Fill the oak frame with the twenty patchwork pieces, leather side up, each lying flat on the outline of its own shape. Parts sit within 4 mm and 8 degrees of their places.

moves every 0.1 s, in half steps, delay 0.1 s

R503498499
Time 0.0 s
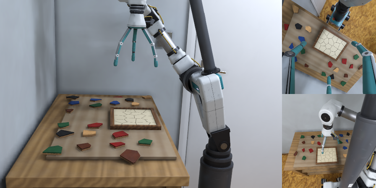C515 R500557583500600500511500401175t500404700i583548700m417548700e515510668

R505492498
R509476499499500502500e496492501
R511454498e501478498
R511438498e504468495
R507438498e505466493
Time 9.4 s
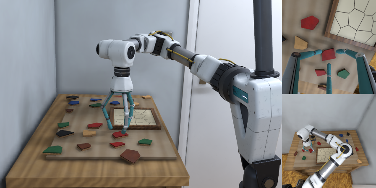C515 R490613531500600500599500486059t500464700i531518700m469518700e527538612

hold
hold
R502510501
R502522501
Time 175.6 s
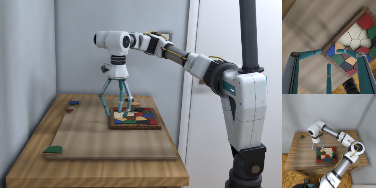C515 R483605551501600500595499532062t500463699i532518699m468519700e519540631

R418498384499526502500
R418498384499526504500
R418498384499526504500
R420496383499526504500
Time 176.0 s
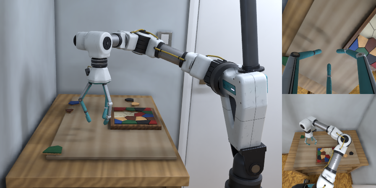C515 R468606530501600500599499517062t500463699i533518699m468519700e506538610

R420498383499526502500
R418498382499526502500
R418498384499526502500
R421500387499526504500
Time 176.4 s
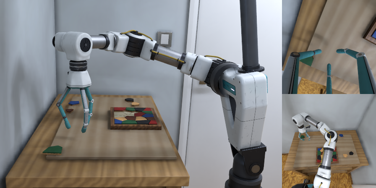C515 R452605510501600500600499500062t500463699i533518699m468519700e498538585

R434516405501522504500
R451532428501516504500
R472540458
R487536483499504502500
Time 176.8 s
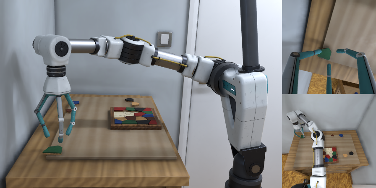C515 R440608492501600500599499486062t500463699i533518699m468519700e496542561

R499522497
hold
hold
hold
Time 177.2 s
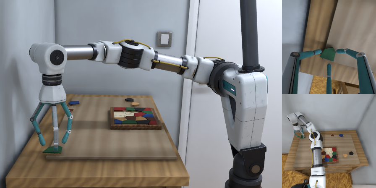C515 R438613490500600500599500484062t500463699i533518699m468519700e496545558

R504502499
R504506501
R504512501
R504516501
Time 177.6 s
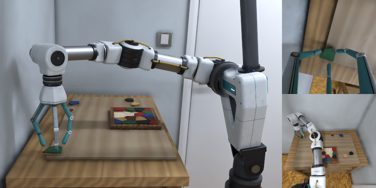C515 R438614490500600500599500485062t500463699i533518699m468519700e496545559

R504516499
R503514499
hold
R503502499
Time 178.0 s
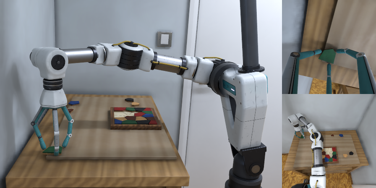C515 R438617490500600500599500485062t500463699i533518699m468519700e495547559

hold
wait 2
Rt500505500i496498500m504497500
hold
Rt500505500i496498500m504497500
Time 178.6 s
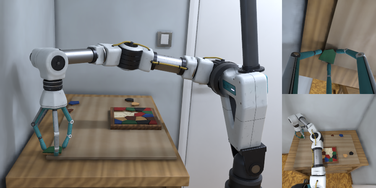C515 R438618490500600500599500485057t500465699i531517700m470517700e495547559

Rt500505500i496498500m505498500
Rt500505500i496498500m505498500
Rt500502499i497498499m503498499
Rt500503499i494496498m505496498
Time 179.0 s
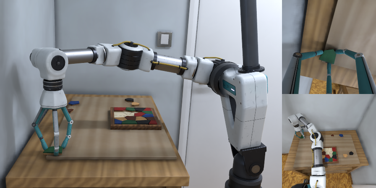C515 R438618490500600500599500485051t500469700i529517700m473516700e495547559

hold
R503486499i495497499m505497499
R503466499i495498499
R509446510499506502500
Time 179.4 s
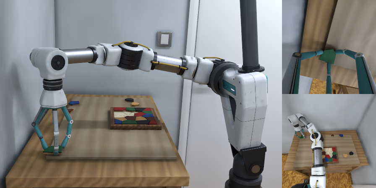C515 R438617490500600500599500485050t500469699i528516699m473515699e495547559

R521438531500516500500
R538446562500530500500e503458577
R554462589500544500500
R564478609500554500500
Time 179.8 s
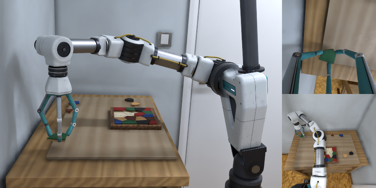C515 R442607497500600500596500473050t500469699i528516699m473515699e496541566

R569488617501558498500
R570496620501558498500
R569500617501560498500
R569498617501560498500
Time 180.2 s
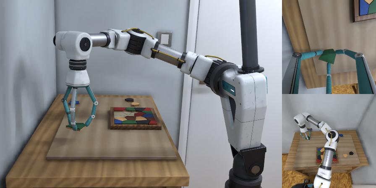C515 R454605518499600500581501441050t500469699i528516699m473515699e500535592

R572496616501560498500
R571496618501560498500
R569498617501560498500
R569498617501558498500e572508610
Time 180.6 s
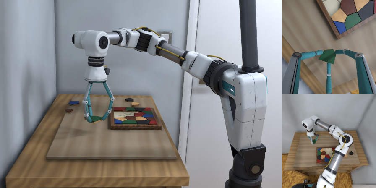C515 R466605540499600500553500415050t500469699i528516699m473515699e509535615

R569498617501558496500e578512606
R570496616501558498500e583518601
R569500617501560498500e592524600
R561504604501554498500
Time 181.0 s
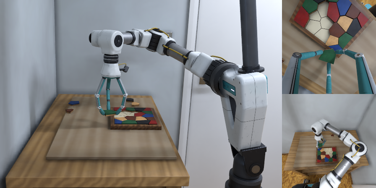C515 R478605561499600500519500402050t500469699i528516699m473515699e523536635

R552512586501544498500
R536522555501530498500
R518528527
R508524507
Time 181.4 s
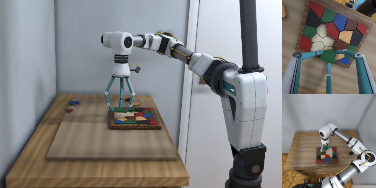C515 R486608576500600499494499400050t500469699i528516699m473515699e537541648

R503512499503500499500
R501502496
hold
hold
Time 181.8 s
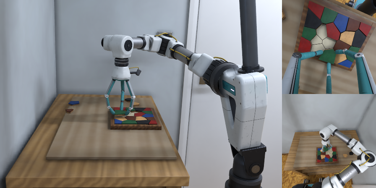C515 R487611577500600500493500400050t500469699i528516699m473515699e538543649

R501500498i496497499m506498499
R500504500
R500506500
R503506499
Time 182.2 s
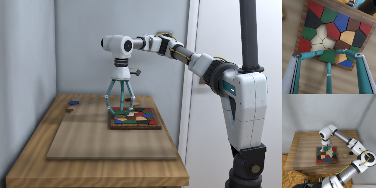C515 R486612577500600500493500400050t500469699i528516699m473516699e537543649

hold
hold
R501498496
hold
hold
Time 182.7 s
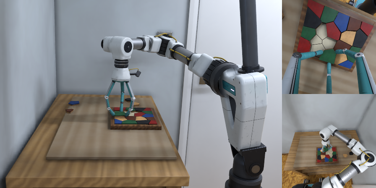C515 R486613577500600500493500400050t500469699i528516699m473516699e537543649

hold
Ri496498499m503498499
Rt500501500i499499500m501499500
Rt500499500i501500500m499500500
Rt500498500i501501500m499501500
Rt500498500i502501500m498501500
Rt500498500i502501500m498501500
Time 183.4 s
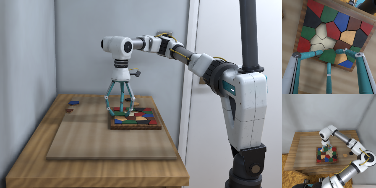C515 R486613577500600500493500400054t500467699i530516699m472516700e537543649

Rt500495500i504502500m495503500
Ri502502500
hold
hold
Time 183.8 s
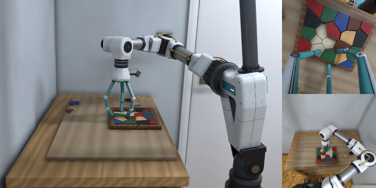C515 R486613577500600500493500400063t500462699i533519699m467519700e537543649

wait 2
R501478496t500499500i501501500
R498460499
R482454515499494502500
R461464533499488502500
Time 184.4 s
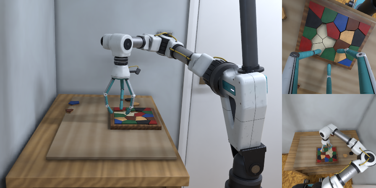C515 R486609577500600500493500400064t500461699i533519699m467519700e537542649

R428480560500480500500
R405492577500474500500e494506498
R392498589500470500500e486502491
R389498594502470501500
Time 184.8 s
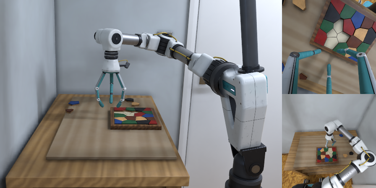C515 R472605588501600499506499400064t500461699i533519699m467519700e537543649

R389498594501470503500
R387498594501468503500
R385496593501468503500
R387496594501468503500
